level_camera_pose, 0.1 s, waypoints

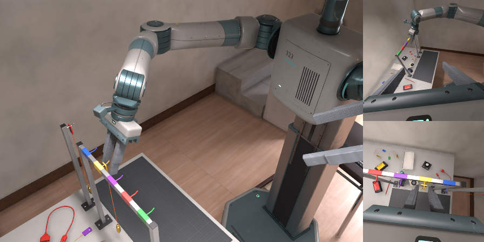R -212 687 597, -30 91 -27, -66 0 75, 32. L 287 461 480, -71 61 35, 43 -1 90, 128. Base. Camera 1089, 0 65 76, 100 0 0
R447672399470591473434500575032 L572615370429561535543499590128 B500500500

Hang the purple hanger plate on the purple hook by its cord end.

R455668408470591473434500575032
